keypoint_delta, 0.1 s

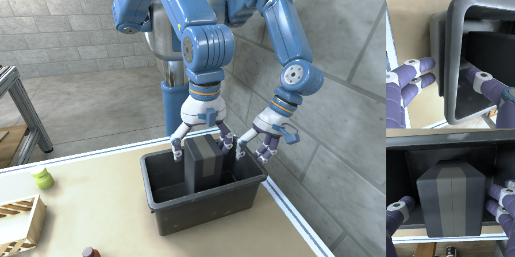R 24 329 364, 0 100 0, 95 0 32, 96, tips 0 -57 145, 12 56 147, -12 56 147. L 154 391 408, -38 91 -13, -87 -41 -29, 39, tips 0 28 145, 12 -28 146, -12 -28 146. Camera 516, 1 59 81, 100 -1 0

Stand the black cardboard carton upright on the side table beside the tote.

R500519500497499498505499501t500499500i500500500m500500500 L500500500506504503494498499t500496500i500504500m500504500
